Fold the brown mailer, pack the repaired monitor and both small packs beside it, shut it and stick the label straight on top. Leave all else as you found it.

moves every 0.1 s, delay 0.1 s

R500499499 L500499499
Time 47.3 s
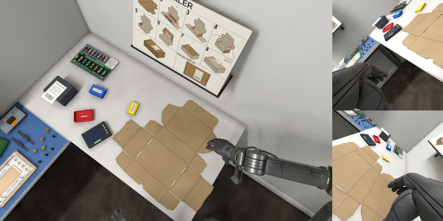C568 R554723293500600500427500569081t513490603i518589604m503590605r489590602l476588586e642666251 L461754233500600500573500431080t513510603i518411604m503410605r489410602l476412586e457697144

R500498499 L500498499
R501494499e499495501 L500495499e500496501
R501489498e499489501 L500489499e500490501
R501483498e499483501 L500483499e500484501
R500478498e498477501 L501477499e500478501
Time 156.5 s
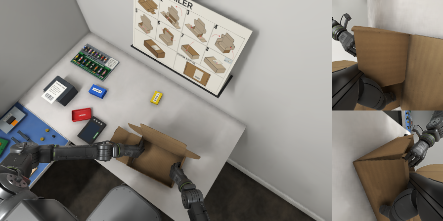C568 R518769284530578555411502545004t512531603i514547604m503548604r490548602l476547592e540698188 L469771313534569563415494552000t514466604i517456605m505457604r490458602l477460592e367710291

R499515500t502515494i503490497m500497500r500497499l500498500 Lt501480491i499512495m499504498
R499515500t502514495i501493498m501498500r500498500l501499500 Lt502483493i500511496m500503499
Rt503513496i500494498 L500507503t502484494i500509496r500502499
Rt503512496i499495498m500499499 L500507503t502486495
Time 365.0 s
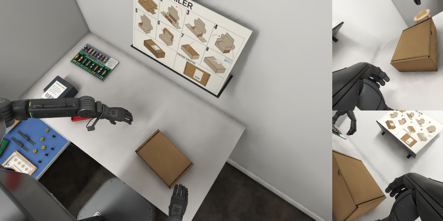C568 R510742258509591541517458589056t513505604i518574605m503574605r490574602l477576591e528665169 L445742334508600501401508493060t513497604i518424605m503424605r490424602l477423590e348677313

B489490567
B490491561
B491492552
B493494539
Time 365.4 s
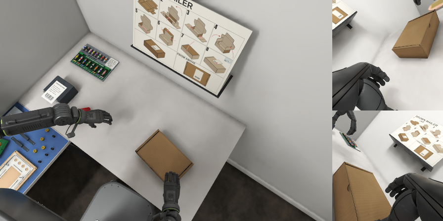C568 R502742270500591542500458591056t513505604i518574605m503574605r490574602l477576591e537665184 L424742331508600502404508474060t513497604i518424605m503424605r490424602l477423590e333677293

B496496523
hold
hold
hold
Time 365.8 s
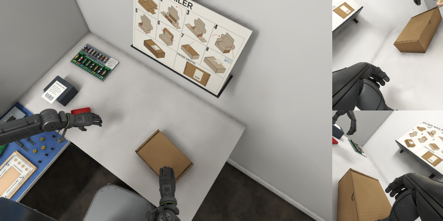C568 R499742272498591542494458590056t513505604i518574605m503574605r490574602l477576591e538665188 L417742329508600503406508468060t513497604i518424605m503424605r490424602l477423590e330677288

hold
hold
hold
R500499499 L500499499
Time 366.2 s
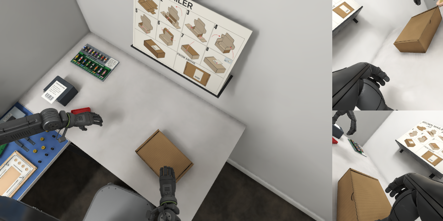C568 R499742273498591542495458591056t513505604i518574605m503574605r490574602l477576591e538665188 L417742330508600503405508469060t513497604i518424605m503424605r490424602l477423590e330677288

Re502501500 Le499503501
R500499500e503503500 L500499500e498506501
Re505504499 Le496509502
Re506505499 Le495511502
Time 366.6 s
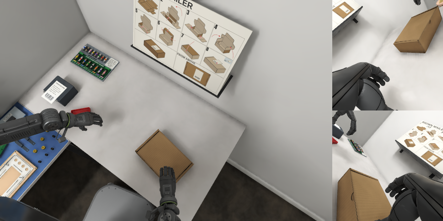C568 R500742273498591542495458591056t513505604i518574605m503574605r490574602l477576591e539665188 L418742330508600503405508469060t513497604i518424605m503424605r490424602l477423590e330678288

Re507507498 L499498499e494513503
Re507507498 Le493515503
Re507508498 Le493516504
Re507508498 Le494516504
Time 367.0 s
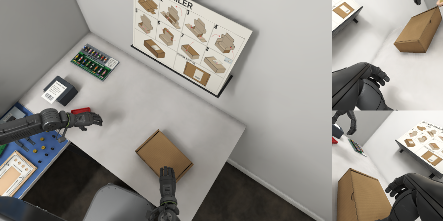C568 R500742272498591542495458591056t513505604i518574605m503574605r490574602l477576591e541668187 L417742330508600503405508468060t513497604i518424605m503424605r490424602l477423590e328683289

Re506508498 Le495516504
Re506507499 L500500499e495515504
Re505506499 Le496513503
R499500499e504505499 Le497511503
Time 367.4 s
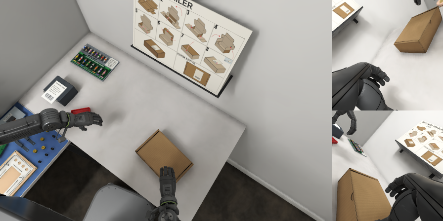C568 R500742273498591542495458591056t513505604i518574605m503574605r490574602l477576591e543670186 L417742330508600503405508468060t513497604i518424605m503424605r490424602l477423590e326688290

Re502505499 L500500499
hold
hold
hold
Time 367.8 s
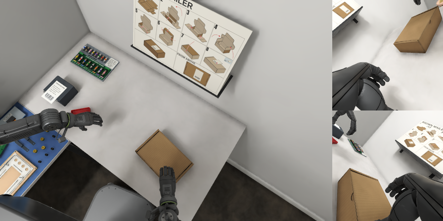C568 R499742273498591542495458591056t513505604i518574605m503574605r490574602l477576591e544671186 L418742330508600503405508468060t513497604i518424605m503424605r490424602l477423590e325690291

hold
L475502507504495494500t499496500i500504500m500503500r500503500l500507501
L452504515509491488500t499491500i500509500m500509500r500509500l500513501
L433506521512487484500t500488500i500513500m500512500r500512500l500515501
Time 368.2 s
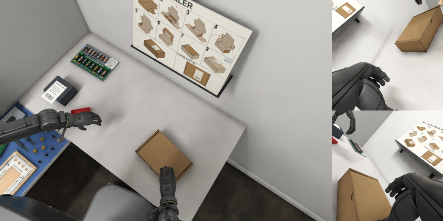C568 R500742273498591542495458591056t513505604i518574605m503574605r490574602l477576591e544671186 L412743332513599506407514465053t512494604i518428605m503427605r490427602l477429591e320686288

L429506522514487483500t500488500i500512500m500512500r500512500l500506500
L439505519512488485500t500499500i500501500m500502500r500506500e478448497
L452503516510490489500t500492499i500504500m500502500r500506500l500502500e488456506
L462502514507491492500t500501500m500502500r500502500e494469506
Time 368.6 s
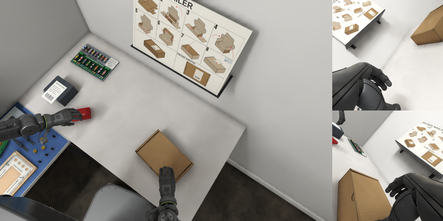C568 R499742273498591542495458591056t513505604i518574605m503574605r490574602l477576591e544671186 L393745339528593522417535457036t513485604i518436605m503436605r490438602l477436591e311670285

L467502511506493493500t500496500i500505500m500505500r500503500
L470502508505494493500t500497500m500502500
L465503509506494492500t500499500m500501500
L452504514509491488500t500495499i500503499m500502499
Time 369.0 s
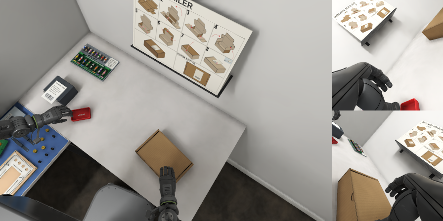C568 R499742273498591542495458590056t513505604i518574605m503574605r490574602l477576591e544671186 L383745343534589530424545453028t513481604i518441605m503439605r490441602l477439592e310665285

R500500499 L438506519512488485500t501486497i500508498m500505499
L430507522513486483500t500499500i500501500m500501500
L426508523514485482500t501494499i500502500m500502500
L426509524515485482500t499507502i500495502m500499501
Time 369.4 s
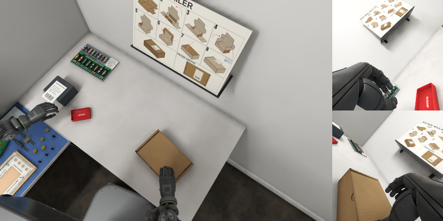C568 R499742273498591542495458591056t513505604i518574605m503574605r490574602l477576591e544671186 L362747351544577546441563450019t513475603i518445605m503442605r490441602l477439592e310667284

L432515527515485482500i500497500
L445526531515485482500i500497500
L462531528513486485500i500499500
L480524519509490490500
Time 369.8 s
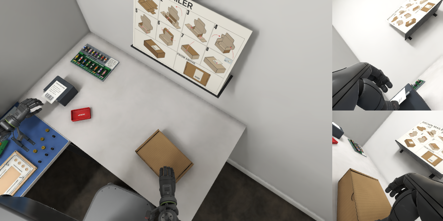C568 R499742273498591542495458591056t513505604i518574605m503574605r490574602l477576591e544671186 L343753361549559564463581454025t512480605i518442605m503442606r490441602l477439592e318685285

L492513508
L498505502
hold
hold
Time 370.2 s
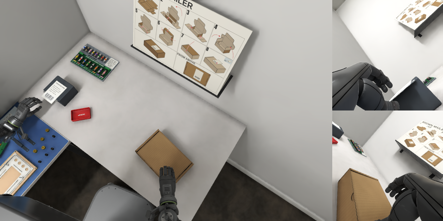C568 R499742273498591542495458591056t513505604i518574605m503574605r490574602l477576591e544671186 L341756364549554569469584456026t512480605i518441605m503442606r490441602l477439592e323692286

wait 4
L501499499
hold
hold
hold
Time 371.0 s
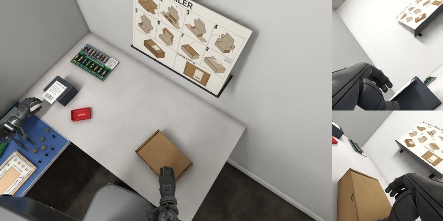C568 R499742273498591542495458591056t513505604i518574605m503574605r490574602l477576591e544671186 L341757364548554569469584456026t512480605i518441605m503442606r490441602l477439592e323692286

L506503509
L512506519t500499500i500501500m500501500r500501500l500501500
L516507524
L516504523t500496500i500503500m500503500r500503500l500503500
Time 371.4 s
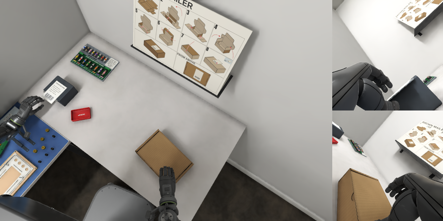C568 R499742273498591542495458591056t513505604i518574605m503574605r490574602l477576591e544671186 L344758369548554569469584456024t512479605i518442605m503442606r490441602l477439592e329696288

L511501516t501496499m500501499r500504500l500505500
L506497509t501491498i500504499m500503499r500507500l500507500
L503495503t500496500i500505500m500505500r500504500l500504500
L501493501i500505500m500504500r500505500l500505500
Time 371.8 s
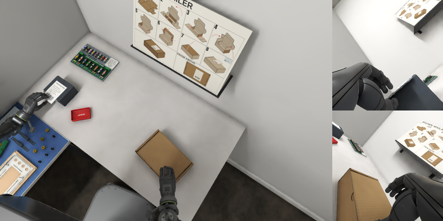C568 R499742273498591542495458591056t513505604i518574605m503574605r490574602l477576591e544671186 L347758373548554569469584456014t513472604i518446605m503445605r490447602l477446592e332698290

L501493500t500499501m500504500r500505500l500505500
L500494500t500496500i500505500m500505500r500505500l500505500
Lt500495500i500505500r500505500l500505500
L500497499t500495500i500505500m500505500r500505500l500505500
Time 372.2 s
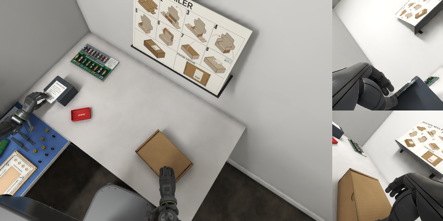C568 R499742273498591542495458591056t513505604i518574605m503574605r490574602l477576591e544671186 L347756373548554569469584456006t513470605i518452606m503451605r490453602l476451592e330696290

Lt500495500i500506500m500505500r500505500l500505500
L500497499t500495500i500505500m500505500
L501491500t500497500m500501500r500503500l501503500
L502483502t501491497i499505498m500501499r500502499l501503500
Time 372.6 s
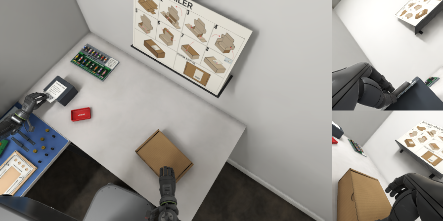C568 R499742273498591542495458591056t513505604i518574605m503574605r490574602l477576591e544671186 L347755373548554569469584456000t513468605i518456606m503455606r489457603l476456592e329695290

L504471505t502484493i499508496m500502498r500503499e477471501
L506462508t502480490i499509495m500504497r501503498
L508456510t502482492i499510495
L508456510i499513495m501506498l500502500
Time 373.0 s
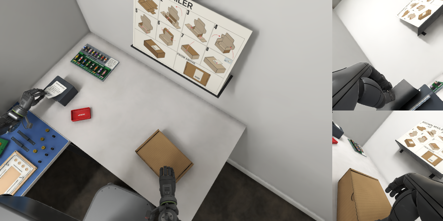C568 R499742273498591542495458591056t513505604i518574605m503574605r490574602l477576591e544671186 L349745376548554569469584455000t513463603i517455605m503455605r490460601l477458592e321685290

L506467508m501507498
L504481504r500499500
L502492501m500506497
Li499512495
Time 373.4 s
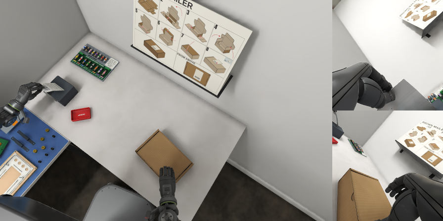C568 R499742273498591542495458591056t513505604i518574605m503574605r490574602l477576591e544671186 L351737378548555569469584455000t513464604i517456606m504456605r490460601l477460592e318679290

hold
hold
L519497488
L539494478500501500500
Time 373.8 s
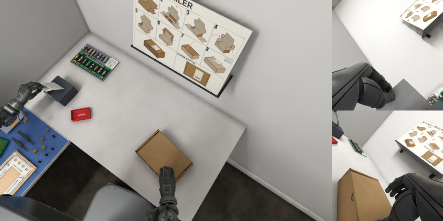C568 R499742273498591542495458591056t513505604i518574605m503574605r490574602l477576591e544671186 L352737377548554569469584456000t513464604i516456606m504456605r490459601l477460592e317678289

L554492469499502500500
R503501499499499499500t500503500i500498500m500497500r500498500l500496500 L559491465
R518504503492494497500t500505500i500496500m500495500r500496500l500494500 L562491464500503500500
R534507507485489494500i500496500m500495500r500496500 L561491465500503500500e498497499
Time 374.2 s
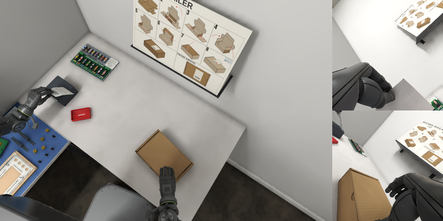C568 R501743273498592540492460591052t513507604i518572605m503571605r490573602l477572592e544670186 L370735367549555568468584456000t513464604i516456606m504456605r490459601l477460592e314675287

R543507509481486493500t500505500i500495500m500495500r500495500l500495500 L557492467500503500500
R543506509482486493500t500504500i500495500m500495500r500495500 L551493470500503500500
R541504508483487493500t500504500i500495500r500495500 L547494472
R539504507484488493500i500498500m500499500 L544494473500503500500
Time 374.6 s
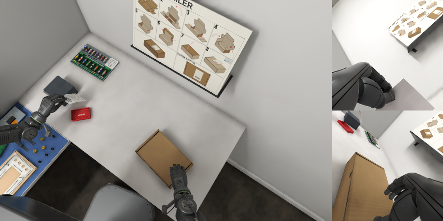C568 R515746275502598519476482595041t513512604i518566605m503566606r490567603l477567592e547664189 L387732357550555567467583456000t513464604i516456606m504456605r490459601l477460592e314676287

R537504507484488494500t500499500m500499500r500499500 L543494475
R531504506486489495500t500502500i500498500m500499500 L545495474
R520502504491491497500t500501500i500499500 L550495471499502500500
R509500502495495499500 L555495468499503500500
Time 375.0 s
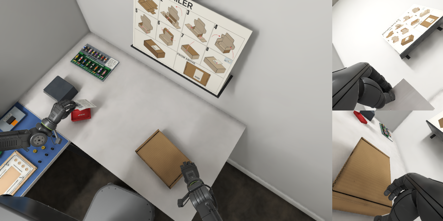C568 R526748277506600504464498593038t513514605i518565605m503564606r490566603l477567592e548662194 L402731349551555566466583457000t513464604i516456606m504456605r490459601l477460592e317681287

L559495466
L560495464500503500500e524530506
L561496464500503500500
L561497465500503500500t501484493i500513494
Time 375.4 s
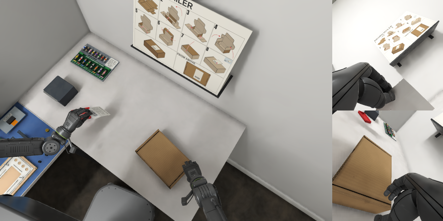C568 R527748277506600503462500593038t513514605i518565605m503564605r490566603l477567592e548662195 L421730338553556564464583457000t513464604i516456606m504456605r490459601l477460592e324690288

L561498465500503500500
L561498464500503500500
L561499464
L561499464499503500500e547534500
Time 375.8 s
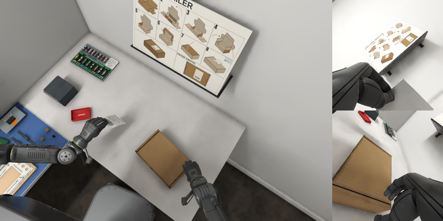C568 R527748277506600503462500593038t513514605i518565605m503564606r490566603l477567592e548662195 L441729326555556562463583458000t511464604i514456605m504456605r490459601l477460592e336703288

L561500465
L561501465499503500500
L560501465500503500500
L560502464
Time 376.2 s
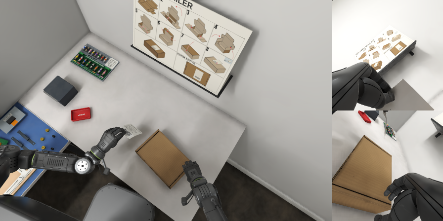C568 R527748277506600503462500593038t513514605i518565605m503564606r490566603l477567592e548662195 L461730315556556561462583458000t511464604i514456605m504456605r490459601l477460592e353713287

L560502464500503501500i502514494e558520489
L560502464e560516487
L560503465499503500500i501513495e560513485
L560503465499503500500i497507497m500507496e560510482
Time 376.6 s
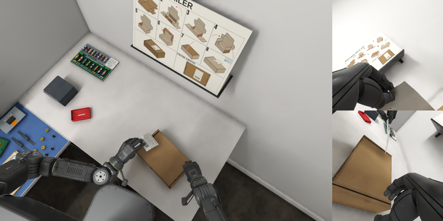C568 R527748277506600503462500593038t513514605i518565605m503564606r490566603l477567592e548662195 L481731303557557559460582459000t511465604i521459605m504455606r490459601l477460592e372719282

L560503465i496504498e560506480
L553503469e554502481
L535507479500502500500t504484494i498509496
L516510488t505485494i498511495
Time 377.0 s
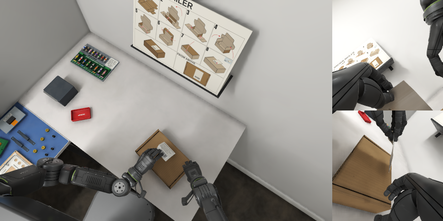C568 R527748277506600503462500593038t513514605i518565605m503564606r490566603l477567592e548662195 L499733293558557558459582460000t511464604i518456606m503455605r490459601l477460592e389721276

L504513495
L498513498
L496513497
L494513494i500512495
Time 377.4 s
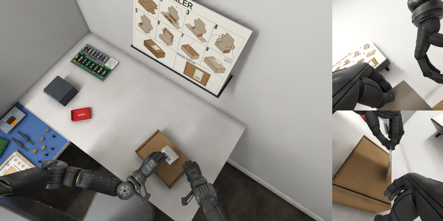C568 R527748277506600503462500593038t513514605i518565605m503564605r490566603l477567592e548662195 L500737292559557557459582460000t511464604i516456605m503455605r490459601l477460592e391721274

L492514492499500501500
L491514491498500502500
L490515492498500502500i501513494m501506497
L491513493498500502500
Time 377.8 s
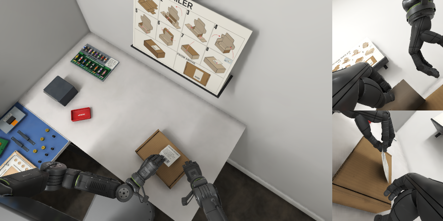C568 R527748277506600503462500593038t513514605i518565605m503564606r490566603l477567592e548662195 L498742289558559556458581459000t511464604i514456605m503456605r490459601l477460592e389722272

L494509496
Li502514494
hold
Li500513494
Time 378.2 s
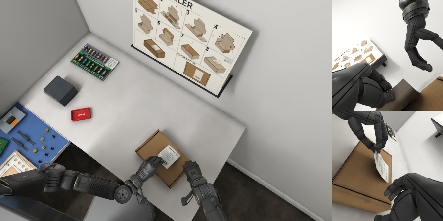C568 R527748277506600503462500593038t513514605i518565605m503564606r490566603l477567592e548662195 L496744288557560556457580458000t514465604i522458605m503456605r490459601l477460592e388722272

Lt501483493i496506498
hold
Li498508497
L498499499t503484493i498511495
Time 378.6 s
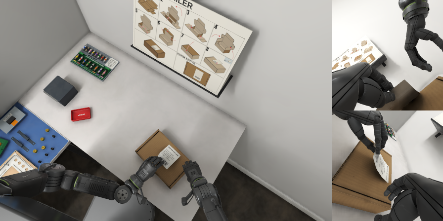C568 R527748277506600503462500593038t513514605i518565605m503564606r490566603l477567592e548662195 L496744288557560556457580458000t512464604i519456606m503456605r490459601l477460592e388722272

R498499500 L497499499
hold
hold
hold
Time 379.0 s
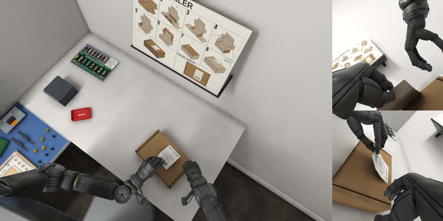C568 R527748277506600503462500593038t513514605i518565605m503564606r490566603l477567592e548662195 L496744288557560556457580458000t513464604i520457606m503456605r490459601l477460592e388723272

L498502499
L496506498499500499500
L495510497499500500500
L495513497498499501500
L496515497
